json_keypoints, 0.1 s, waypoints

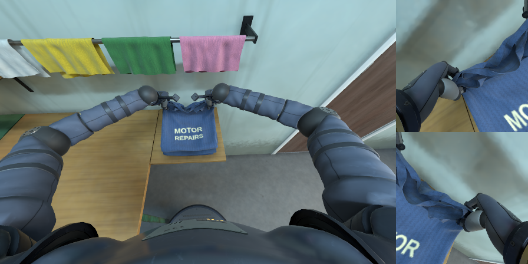R 654 -87 947, 11 1 -99, 99 10 11, 3, tips 17 39 124, 21 57 126, 4 57 125, -12 51 122, -28 52 109. L 653 139 947, 11 -1 -99, -99 10 -11, 3, tips 16 -44 121, 21 -61 124, 4 -61 124, -12 -58 121, -27 -60 109. Base. Head -3 54. Camera 123 -3 1454, 58 -3 -81, -5 -100 0
{"right": {"points": [641.2, -87.9, 1066.5, 642.7, -87.7, 946.0, 665.3, -85.3, 948.4], "thumb": [16.6, 38.9, 123.8], "index": [21.2, 57.1, 126.1], "middle": [4.4, 56.5, 124.7], "ring": [-12.4, 51.1, 122.0], "little": [-28.0, 52.3, 109.3]}, "left": {"points": [640.4, 140.3, 1066.3, 642.0, 140.4, 945.8, 664.3, 138.2, 948.2], "thumb": [16.1, -43.7, 121.2], "index": [20.8, -61.0, 124.2], "middle": [4.3, -61.5, 124.0], "ring": [-12.4, -57.7, 121.4], "little": [-27.5, -59.6, 109.0]}, "base": [0.0, 0.0, 0.000], "head": [-0.049, 0.951]}

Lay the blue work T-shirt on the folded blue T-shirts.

{"right": {"points": [664.3, -85.6, 1049.5, 656.1, -86.7, 929.4, 676.0, -84.6, 929.7], "thumb": [17.7, 58.7, 115.8], "index": [20.2, 44.1, 121.0], "middle": [4.4, 52.4, 123.0], "ring": [-12.2, 50.6, 121.4], "little": [-27.8, 53.6, 109.4]}, "left": {"points": [663.4, 141.1, 1049.4, 655.2, 141.5, 929.3, 675.1, 139.6, 929.6], "thumb": [17.6, -53.8, 116.9], "index": [20.4, -52.2, 121.3], "middle": [3.8, -59.1, 122.9], "ring": [-12.4, -57.6, 121.4], "little": [-27.4, -59.6, 109.0]}, "base": [0.3, 0.0, 0.001], "head": [-0.048, 0.951]}
